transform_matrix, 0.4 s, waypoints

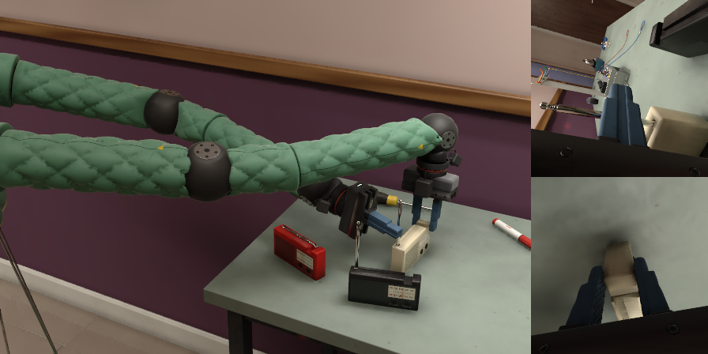R 1080 -412 66, -8 -7 -99, 63 -78 0, 30. L 966 -497 114, 51 -85 -15, -15 9 -99, 0. Camera 378 -1641 886, 24 86 -45, 96 -27 -2
right matrix: 0.773 0.629 -0.080 1.080 0.625 -0.777 -0.068 -0.412 -0.105 0.003 -0.994 0.066; gripper: 0.030
left matrix: -0.848 -0.149 0.509 0.966 -0.523 0.086 -0.848 -0.497 0.083 -0.985 -0.151 0.114; gripper: 0.000

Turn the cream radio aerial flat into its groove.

right matrix: 0.773 0.630 -0.081 1.081 0.626 -0.777 -0.067 -0.412 -0.105 0.001 -0.994 0.065; gripper: 0.020
left matrix: -0.813 -0.148 0.564 0.981 -0.579 0.094 -0.810 -0.487 0.067 -0.985 -0.161 0.115
